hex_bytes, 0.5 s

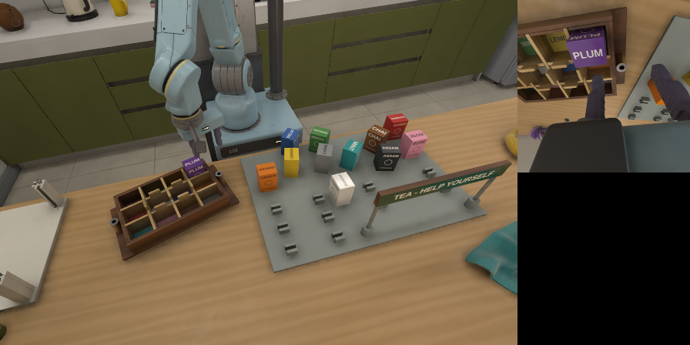R -177 433 493, 0 100 1, 81 0 59, 54. Base. Camera 555, -4 72 69, 100 6 0

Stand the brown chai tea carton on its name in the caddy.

54AD2E79E81B8042D940B800800800
